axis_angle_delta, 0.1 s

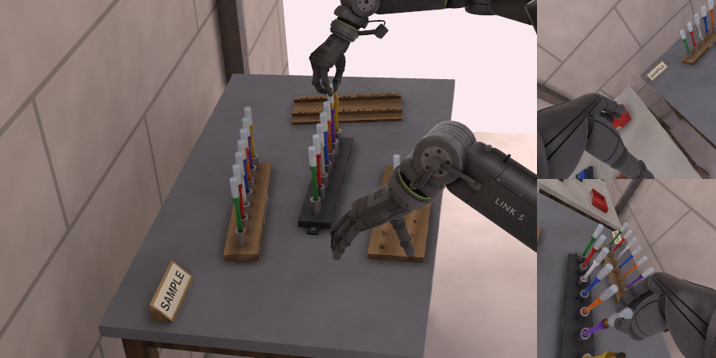R 552 -257 987, 2 2 -100, 66 75 3, 5, tips 12 28 104, 21 45 105, 5 48 105, -9 36 47, -18 35 43. L 363 437 1117, 0 0 -100, -100 0 0, 81, tips 13 10 103, 18 -89 104, 3 -90 105, -11 -90 102, -24 -88 86. Base. Camera 217 1435 1929, 23 -80 -56, -97 -22 -9

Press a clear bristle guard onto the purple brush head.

right position: 0.0 0.0 -1.7; gripper: 0.0; thumb: 0.2 2.0 -0.8; index: -0.3 -1.0 -0.5; middle: 0.0 -1.0 -0.5; ring: 0.0 0.0 0.0; little: 0.0 0.0 0.0
left position: 0.0 0.0 0.0
base: 0.0 0.0 0.0
